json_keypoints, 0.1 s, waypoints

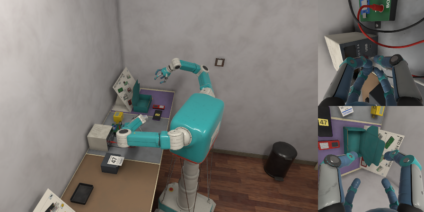R 483 -315 390, 66 12 -74, 73 -33 60, 69, tips 0 -42 123, 41 0 123, 0 41 123, -41 0 123. L 549 150 116, 69 21 -69, -24 -83 -50, 7, tips 0 16 122, 6 0 118, 0 -4 117, -18 0 122. Base. Camera -325 1164 1319, 38 -71 -59, -87 -49 2
{"right": {"points": [403.7, -329.4, 478.2, 450.7, -300.0, 362.9, 515.7, -329.7, 416.2], "thumb": [0.0, -41.5, 123.2], "index": [41.2, 0.0, 122.9], "middle": [0.0, 41.0, 122.9], "ring": [-40.9, 0.0, 123.0]}, "left": {"points": [466.3, 124.0, 198.6, 545.8, 138.6, 108.8, 552.3, 160.9, 122.3], "thumb": [0.0, 16.0, 122.0], "index": [5.9, 0.0, 117.6], "middle": [0.0, -4.2, 117.0], "ring": [-17.7, 0.0, 122.2]}, "base": [0.0, 0.0, 0.000]}

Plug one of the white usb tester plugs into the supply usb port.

{"right": {"points": [403.5, -330.3, 478.3, 449.7, -299.9, 362.7, 515.5, -329.6, 416.1], "thumb": [0.0, -42.0, 123.1], "index": [41.7, 0.0, 122.6], "middle": [0.0, 41.5, 122.7], "ring": [-41.3, 0.0, 123.1]}, "left": {"points": [471.9, 131.0, 174.1, 556.1, 144.6, 89.1, 561.5, 160.8, 99.4], "thumb": [-2.0, 0.0, 113.3], "index": [-11.5, 0.0, 103.9], "middle": [0.0, 12.3, 105.2], "ring": [11.3, -8.0, 102.2]}, "base": [0.3, 0.0, 0.000]}
